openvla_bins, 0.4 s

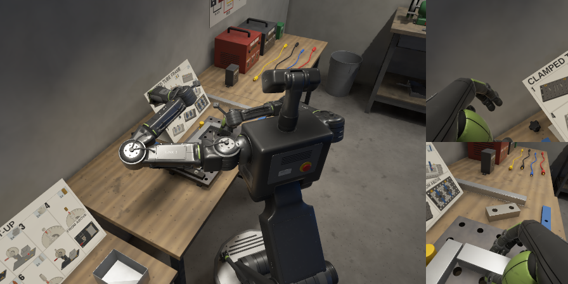R 48 -75 1611, -43 51 75, 48 -57 66, 24, tips 14 27 124, 22 65 125, 6 65 125, -10 42 56, -22 42 51. L -231 -164 1357, -31 44 84, 75 66 -6, 50, tips 15 -14 124, 24 -79 125, 6 -79 125, -10 -40 66, -22 -39 60. Base. Camera 1892, 1 -76 -65

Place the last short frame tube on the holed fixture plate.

126 133 136 128 128 128 24 128 128 128 128 128 128 128 128 128 128 128 128 128 128 128 128 128 128 128 128 128 135 128 128 128 128 128 128 128 128 128 128 128 128 128 128 128 128 128 128
